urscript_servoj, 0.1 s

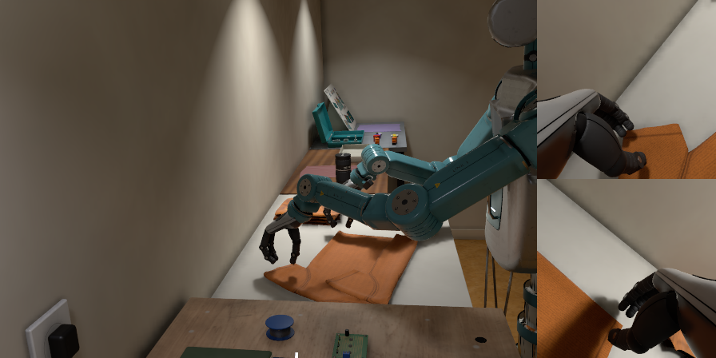R joints 31 21 -29 102 7 -84 39, 540 -200 45, 0 0 -100, 99 -15 0, 29, tips 15 25 124, 21 69 125, 4 69 125. L joints 59 9 -51 62 24 -63 32, 646 79 46, -1 0 -100, -99 16 1, 35, tips 15 -22 124, 21 -72 125, 4 -72 125. Torso joints 312. Base. Camera 277 1377 609, 28 -93 -25, -96 -27 -7
servoj([0.5442, 0.3601, -0.5035, 1.7790, 0.1195, -1.4615, 0.6817]) # right
rq_move(178) # right
set_thumb([0.015, 0.025, 0.124]) # right
set_index([0.021, 0.069, 0.125]) # right
set_middle([0.004, 0.069, 0.125]) # right
servoj([1.0301, 0.1556, -0.8927, 1.0805, 0.4179, -1.0976, 0.5638]) # left
rq_move(162) # left
set_thumb([0.015, -0.022, 0.124]) # left
set_index([0.021, -0.072, 0.125]) # left
set_middle([0.004, -0.072, 0.125]) # left
set_torso([0.312])
set_base([0.000, 0.000, 0.0000])

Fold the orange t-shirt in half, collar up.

servoj([0.5408, 0.3595, -0.5049, 1.7694, 0.1154, -1.4467, 0.6829]) # right
rq_move(177) # right
set_index([0.021, 0.068, 0.126]) # right
set_middle([0.004, 0.069, 0.126]) # right
servoj([1.0329, 0.1420, -0.8946, 1.0502, 0.4113, -1.0738, 0.5630]) # left
rq_move(163) # left
